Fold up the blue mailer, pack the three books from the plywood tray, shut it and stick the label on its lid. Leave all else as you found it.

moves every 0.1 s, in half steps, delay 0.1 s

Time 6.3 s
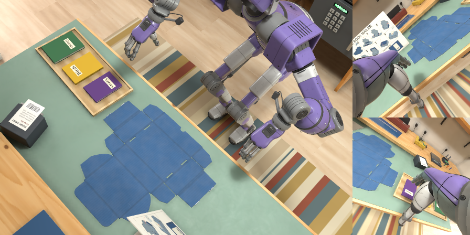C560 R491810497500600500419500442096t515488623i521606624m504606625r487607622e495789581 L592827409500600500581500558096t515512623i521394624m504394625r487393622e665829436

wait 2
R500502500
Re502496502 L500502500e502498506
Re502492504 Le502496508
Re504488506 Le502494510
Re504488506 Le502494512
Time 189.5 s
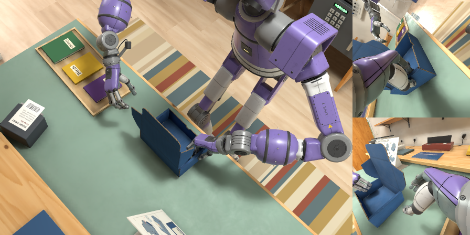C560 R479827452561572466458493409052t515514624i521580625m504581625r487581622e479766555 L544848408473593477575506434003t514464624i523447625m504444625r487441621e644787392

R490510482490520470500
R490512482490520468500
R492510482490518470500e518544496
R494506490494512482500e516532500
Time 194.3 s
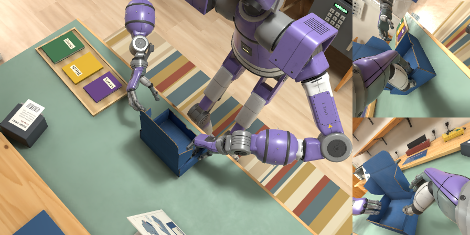C560 R497828451562547437429500430052t515514624i521581626m504581625r487581622e492778566 L544848408473593477575506434003t514464624i523447625m504444624r487441621e644787392

hold
hold
hold
hold
Re506508502
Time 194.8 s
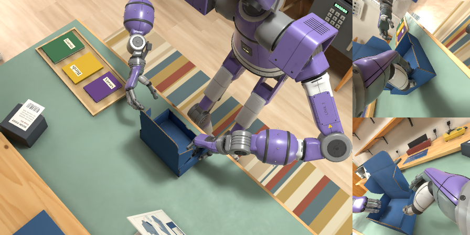C560 R496828452562547437429500429052t515514624i521580626m504581625r487581622e493778567 L544848408473593477575506434003t514464624i523447625m504444624r487441621e644787392

Re512514504
Re518522504
Re524526506
Re530532506 L502520498
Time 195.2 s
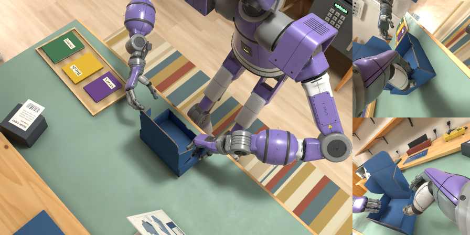C560 R496828452562547437429500429052t515514624i521580626m504581625r487581622e495781568 L544848408473593477575506434003t514464624i523447625m504444624r487441621e644787392

R498498498t500502500i500498500m500498500r500498500e530530504
R498480498506498510500t500505500i500495500m500495500r500495500e496490504
R500458496512496522500i500495500e468454504
R502442494514494528500t500505500i500495500m500495500r500495500e472456504
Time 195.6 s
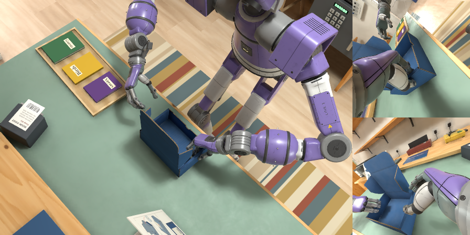C560 R496825452560552439430498429046t515516624i521577626m504577625r487578622e499784569 L544848408473593477575506434003t514464624i523447625m504444624r487441621e644787392

R500438494516494530500t500504500i500495500m500495500r500495500e488478502
R498438494516496532500t500504500e492490498
R498438492516496532500t501504500i500497500m500499500
R500440492516496532500t500499500i500499500m500499500
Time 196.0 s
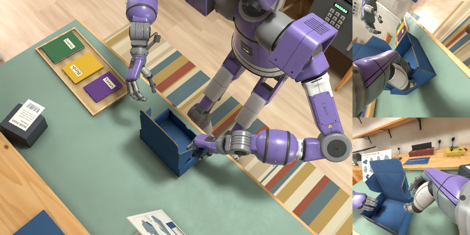C560 R496812451548571449434491426036t515521624i521572626m504572625r487572622e495778569 L544848408473593477575506434003t514464624i523447625m504444624r487441621e644787392

R500440492516496532500t500501500
R504448474518500530500e476538440
R510462444518506528500t500501500e473582386
R518466424518510526500
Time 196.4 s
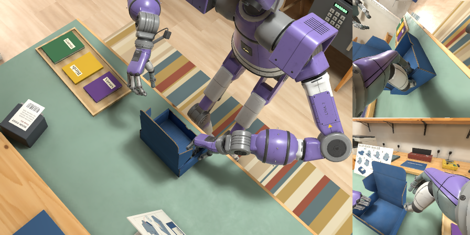C560 R496801448531586459437486424034t515522624i521571626m504571625r487572622e490780562 L544848408473593477575506434003t514464624i523447625m504444624r487441621e644787392

R526464420520512526500
R530462418520514528500e471522308
R528464416520514528500e481494308
R524466416520514528500e495476320
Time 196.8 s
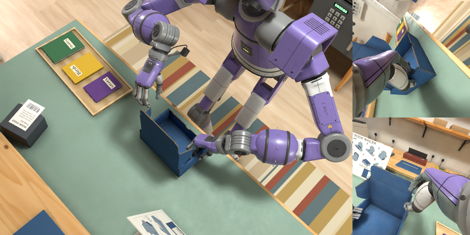C560 R501794431509595469433483428034t515522624i521571626m504571625r487572622e484793526 L544848408473593477575506434003t514464624i523447625m504444624r487441621e644787392

R524468418520514528500e511464334
R522474426518512526500e519460366
R516488440514510520500e518462406
R508498462508506512500e510472448
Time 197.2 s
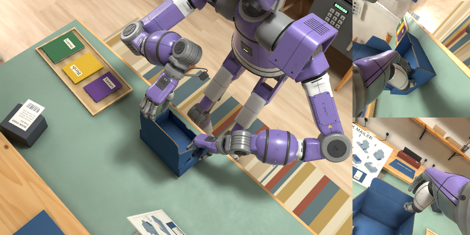C560 R505788415489598483429480432034t515522624i521571626m504571625r487572622e485786491 L544848408473593477575506434003t514464624i523447625m504444624r487441621e644787392

R502502482
hold
R498502498500500500500
hold
hold
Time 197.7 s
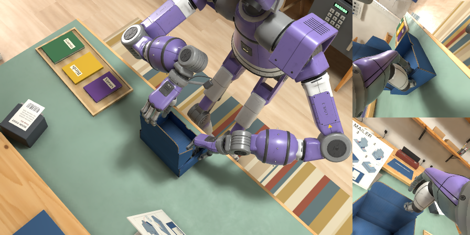C560 R505788412485598486429479433034t515522624i521571626m504571625r487572622e486783484 L544848408473593477575506434003t514464624i523447625m504444624r487441621e644787392

R496514498
R494532494
R492544492
R492548492
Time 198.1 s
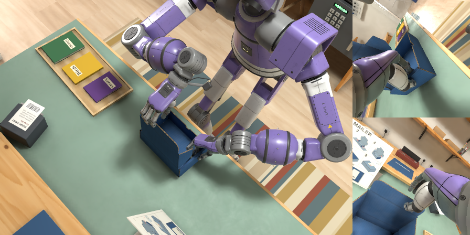C560 R505791412484598486429479433034t515522624i521571626m504571625r487572622e486784485 L544848408473593477575506434003t514464624i523447625m504444624r487441621e644787392

R494536494
R496518496
R498504498
hold
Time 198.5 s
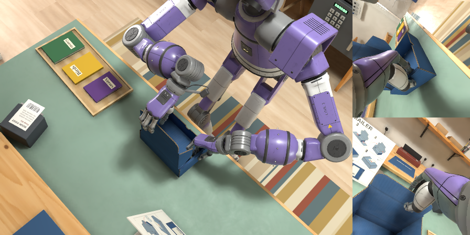C560 R504798410485598486429479433034t515522624i521571626m504571625r487572622e487788488 L544848408473593477575506434003t514464624i523447625m504444624r487441621e644787392

Rt500501500i500499500
Rt500505500i500494500m500495500r500495500
hold
Rt500505500i500494500m500495500r500495500
Rt500505500i500494500m500495500r500495500
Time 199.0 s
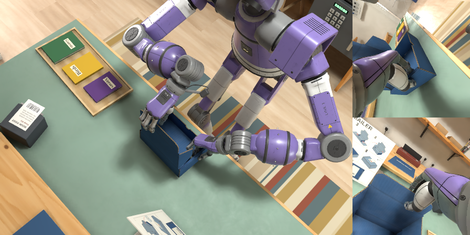C560 R504798411485598486429479433026t515526624i521566626m504568625r487568622e487788488 L544848408473593477575506434003t514464624i523447625m504444624r487441621e644787392

Rt500504500i500494500m500495500r500495500
Rt500504500i500494500m500495500r500495500
Rt500504500i500494500m500495500r500495500
Rt500505500i500494500m500495500r500495500
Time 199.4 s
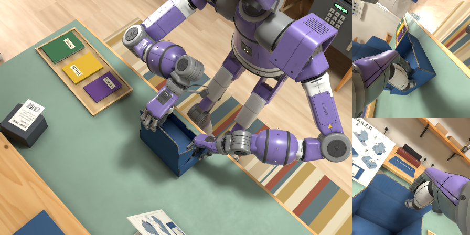C560 R504798411485598486429479433015t515531624i521560626m504562625r487563622e487788488 L544848408473593477575506434003t514464624i523447625m504444624r487441621e644787392

Rt500505500i500494500m500495500r500495500
Rt500505500i500494500m500495500r500495500
Rt500505500m500495500r500495500
Rt500503500m500495500r500495500
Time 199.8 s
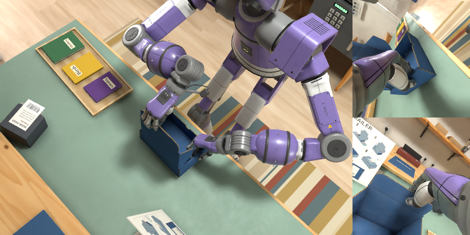C560 R504798411485598486429479433004t515536625i521553626m504556625r487557622e487788488 L544848408473593477575506434003t514464624i523447625m504444624r487441621e644787392

Rt500505498i499495498m500499499r500492500
Rt501513495i499490496m500499498
Rt502521491i498487494m500497497r501496498
Rt502523491r501494497
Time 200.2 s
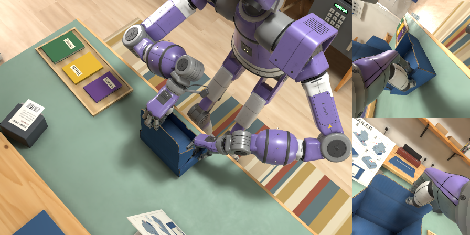C560 R504798411485598486429479433000t515536625i521551625m504553624r487551623e487788488 L544848408473593477575506434003t514464624i523447625m504444624r487441621e644787392

Rm500497499
Ri500487495r501495498
Rr502494498
Rr502494497
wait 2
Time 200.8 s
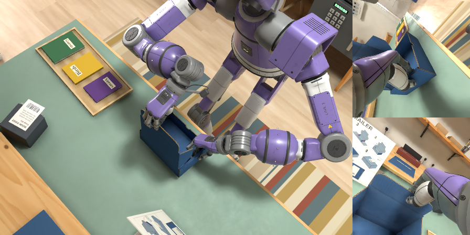C560 R504798411485598486429479433000t515538624i522550626m504552624r487551623e487788488 L544848408473593477575506434003t514464624i523447625m504444624r487441621e644787392

R506502504494500506500
R518504516484500518500
R524506522476500526500
R522508520474500526500e500512522
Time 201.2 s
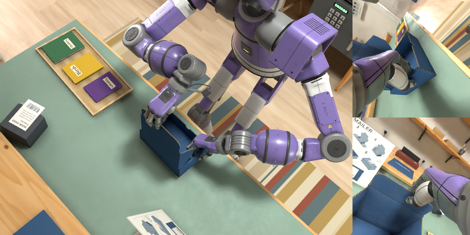C560 R505798412479596480430471434000t515538624i522550626m504552624r487551622e487789490 L544848408473593477575506434003t514464624i523447625m504444624r487441621e644787392

R516512514474500526500e498510520
R510516508474500526500e500512520
R496522494476500526500e500512520
R480530478480500522500e498508520
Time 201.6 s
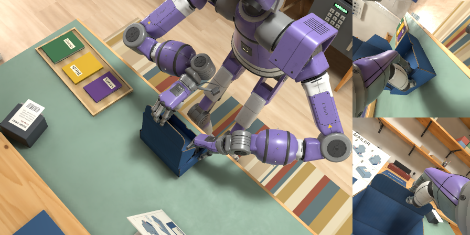C560 R509798415461584463439446442000t515538624i522551626m504552624r487551622e487791494 L544848408473593477575506434003t514464624i523447625m504444624r487441621e644788392

R464540466484500518500e498506518
R456550458486500516500e498504516
R454556454490500512500t503518493m500495498
R454560456494500508500
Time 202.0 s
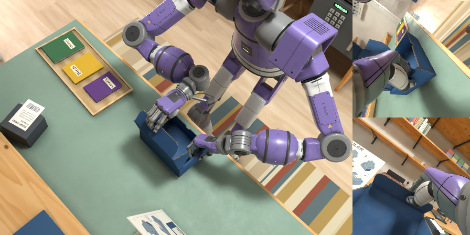C560 R502802409449572452448430451000t515540624i523552626m504553625r487553623e486792498 L544848408473593477575506434003t514464624i523447625m504444624r487441621e644788392

R460564460494500506500
R464570464492500508500e512514498
R472570474488500514500e518518496
R484568484482500520500e526526494
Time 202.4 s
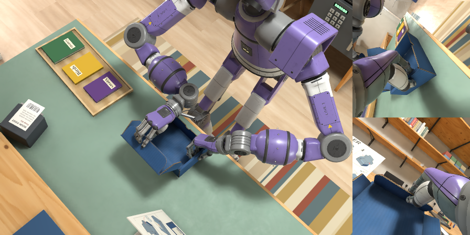C560 R493813401444565448453424456000t515539624i523552626m504553624r487552622e487794498 L544848408473593477575506434003t514464624i523447625m504444624r487441621e644787392

R498534496490500510500
R508486508508500490500
R516450516518500480500
R524444520520500480500e480476502
